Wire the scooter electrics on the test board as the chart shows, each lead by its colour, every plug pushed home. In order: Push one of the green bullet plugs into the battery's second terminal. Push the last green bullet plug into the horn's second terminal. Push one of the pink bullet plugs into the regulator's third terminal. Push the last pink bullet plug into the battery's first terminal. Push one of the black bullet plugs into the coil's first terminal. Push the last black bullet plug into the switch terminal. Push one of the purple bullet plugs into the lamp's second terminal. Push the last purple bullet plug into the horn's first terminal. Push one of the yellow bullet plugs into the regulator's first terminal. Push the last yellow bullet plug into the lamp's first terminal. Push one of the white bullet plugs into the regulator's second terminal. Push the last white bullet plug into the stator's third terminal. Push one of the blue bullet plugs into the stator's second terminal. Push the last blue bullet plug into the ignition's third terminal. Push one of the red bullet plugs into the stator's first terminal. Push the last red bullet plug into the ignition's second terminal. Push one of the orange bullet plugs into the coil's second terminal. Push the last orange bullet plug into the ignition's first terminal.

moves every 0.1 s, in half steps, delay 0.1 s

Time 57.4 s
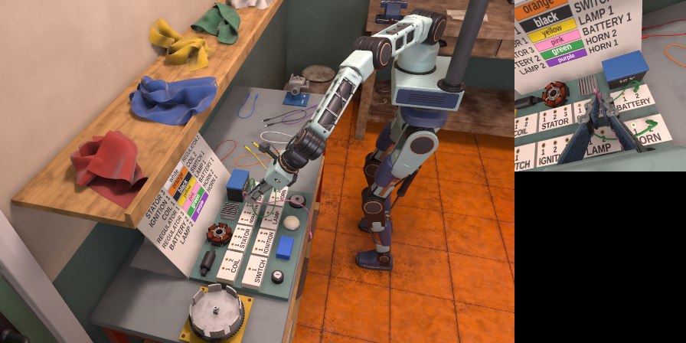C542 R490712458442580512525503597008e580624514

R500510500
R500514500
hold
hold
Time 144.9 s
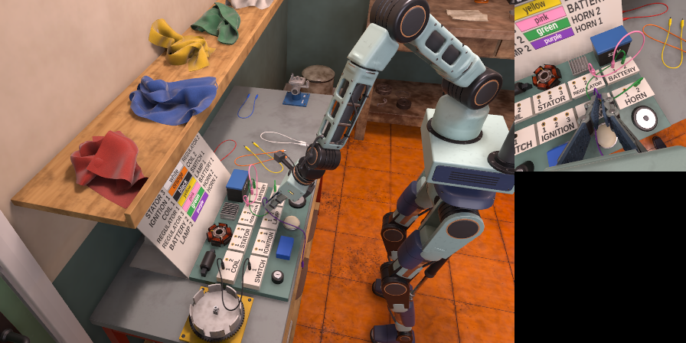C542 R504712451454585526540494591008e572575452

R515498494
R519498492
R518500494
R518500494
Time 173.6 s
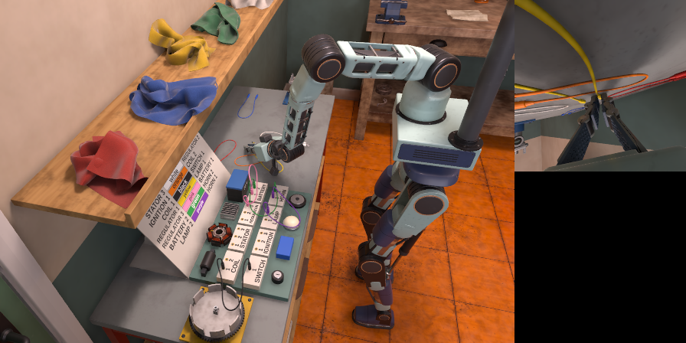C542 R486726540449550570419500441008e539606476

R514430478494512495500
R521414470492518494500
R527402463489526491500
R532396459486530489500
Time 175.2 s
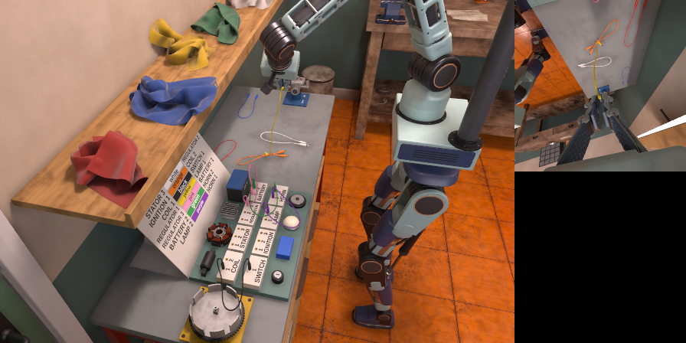C542 R518639508510576564405489528008e585548490

R559422432500550513500
R557442415497552513500
R552462401492552514500
R548476390485550516500
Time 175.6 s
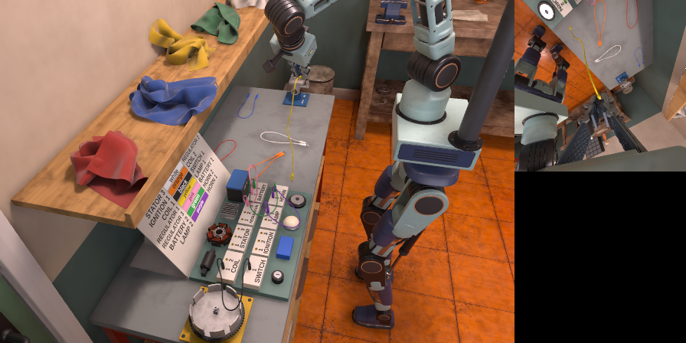C542 R530625491524580556423481561008e590547488

R542488385481548518500
R539496383478546521500
R533502381477544523500
R532506378476542524500
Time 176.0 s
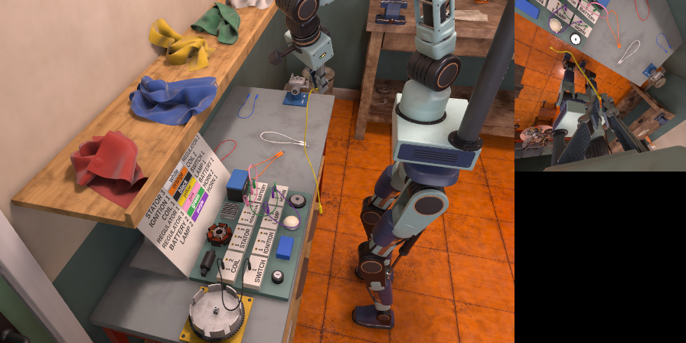C542 R539624466525590534450482585008e594545487

R529510375475540526500
R526512376475538529500
R525514377475534531500
R524516379477532533500
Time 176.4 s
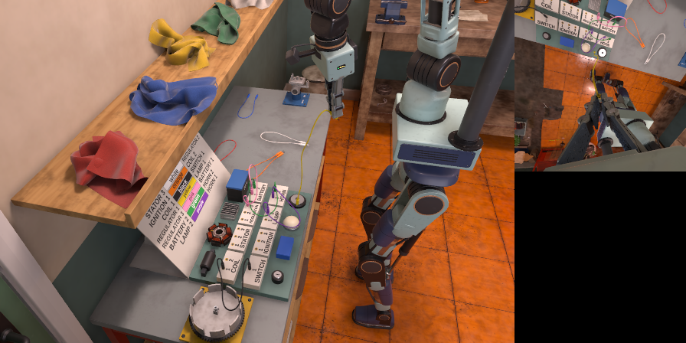C542 R545626439512599512478490597008e602543488

R520514396481528528500
R516510418486520522500
R509508443489514517500
R506506464493510512500
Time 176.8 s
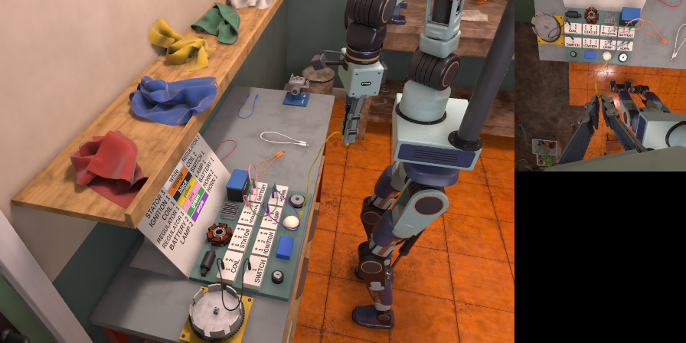C542 R548629421496600501495498600008e606542487

R502502481
R501500493
hold
hold
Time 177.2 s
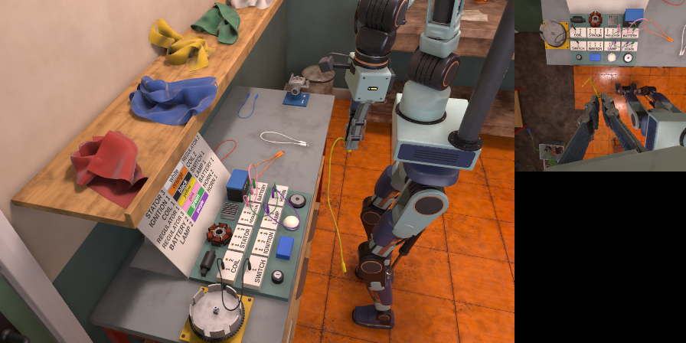C542 R549629419493600500497500600008e607542487

hold
hold
hold
hold
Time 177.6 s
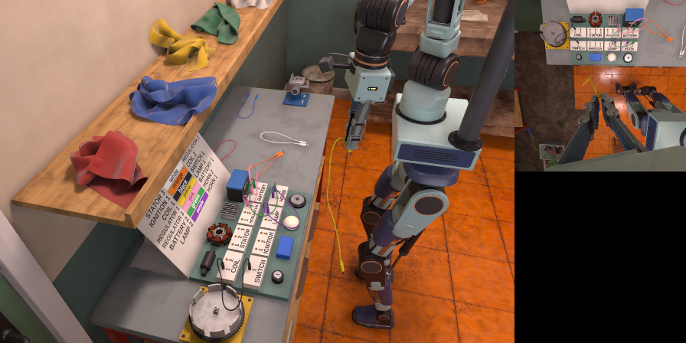C542 R549629419494600500497500600008e607542487

hold
hold
hold
hold
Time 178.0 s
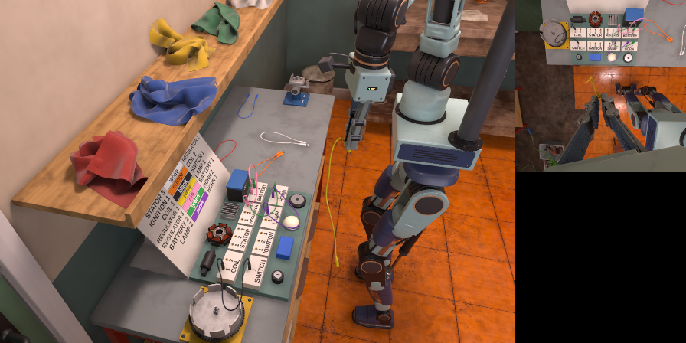C542 R549629419494600500497500600008e607542487

hold
hold
hold
hold
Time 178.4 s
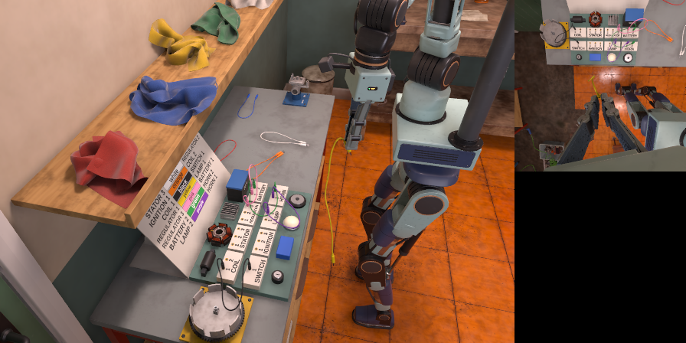C542 R549629419494600500497500600008e607542487

hold
hold
R500504500499500502500
R499522502501500506500
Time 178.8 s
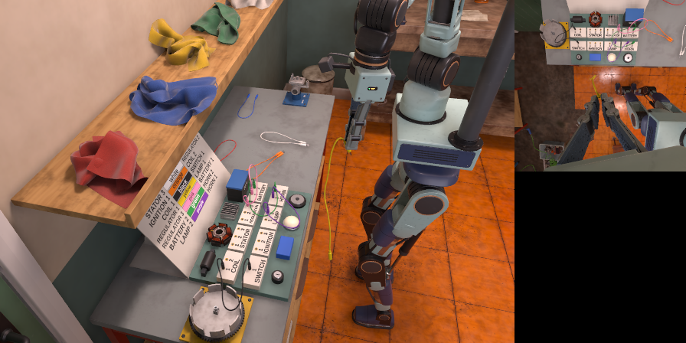C542 R549630419493600499497500600008e607542487

R498544506503500510500
R497570508505500514500
R491588511506502518500
R482600514507504521500
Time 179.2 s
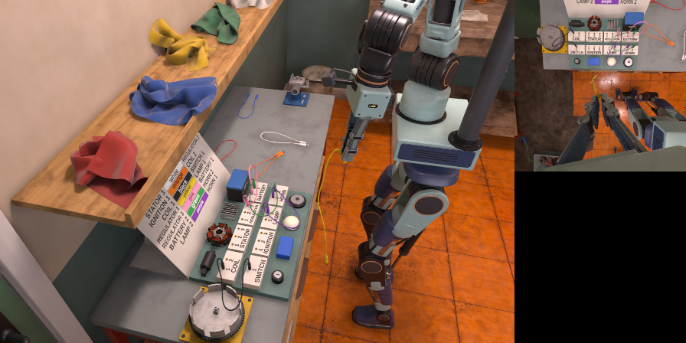C542 R548643421484599503498497600008e606543485

R472608519507504523500
R460606522504504524500
R449602526503506522500
R434590529501510521500
